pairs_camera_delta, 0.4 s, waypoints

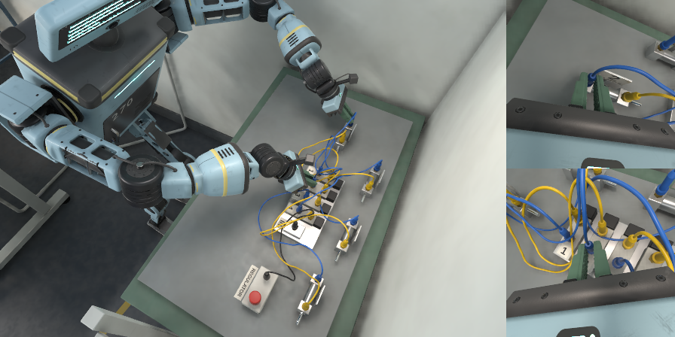R 177 37 973, 68 28 68, 18 84 -52, 11. L 332 -174 1096, 65 57 50, -34 81 -49, 11. Base. Camera 939, -1 -52 -86

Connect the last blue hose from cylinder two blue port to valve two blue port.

R: position x=+1 y=+8 z=+12 rotation rx=+0.0 ry=-0.8 rz=+0.5 grip=-11 | L: position x=+1 y=+8 z=+12 rotation rx=+0.3 ry=-1.1 rz=+0.6 grip=-11 | base forward=+0 left=+0 turn_left=+0.0
